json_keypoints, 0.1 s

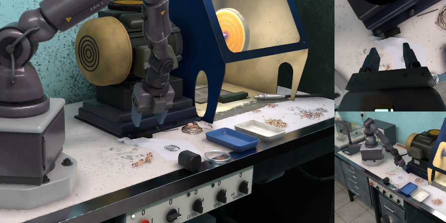R 252 290 76, -19 36 -91, 88 47 0, 58. Camera 359 -1096 528, -4 95 -30, 100 5 3
{"arm": {"points": [275.1, 246.4, 184.9, 217.5, 271.9, 75.6, 286.4, 308.4, 75.6]}}

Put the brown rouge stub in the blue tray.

{"arm": {"points": [273.5, 274.2, 166.4, 211.8, 295.9, 58.5, 276.5, 339.5, 58.5]}}
